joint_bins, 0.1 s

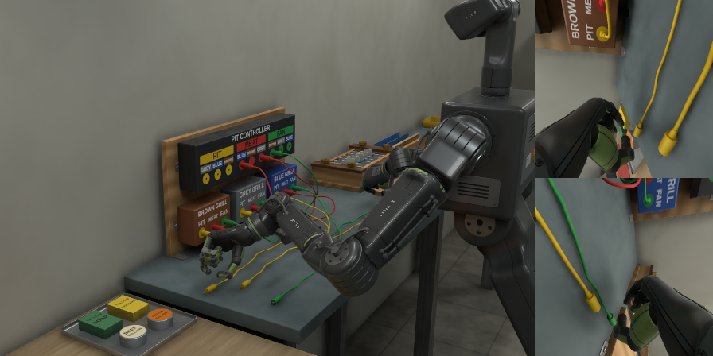R joints 19 61 -43 119 1 -85 32, 438 -412 35, 3 -70 -72, 100 5 0, 8, tips 18 30 106, 18 64 108, 6 43 74, -10 40 66, -21 39 60. L joints 28 43 -39 102 -5 -83 18, 524 387 36, 5 71 -70, -100 5 -2, 8, tips 18 -31 106, 18 -64 108, 6 -44 74, -10 -40 66, -21 -39 59. Torso joints 468. Base. Camera -276 1438 653, 50 -82 -28, -85 -52 0

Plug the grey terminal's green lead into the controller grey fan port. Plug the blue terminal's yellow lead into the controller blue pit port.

123 135 130 125 130 139 130 21 128 128 128 128 128 128 128 128 128 128 128 128 128 128 128 128 125 127 122 124 128 131 24 128 128 128 128 128 128 128 128 128 128 128 128 128 128 128 128 128 128 128
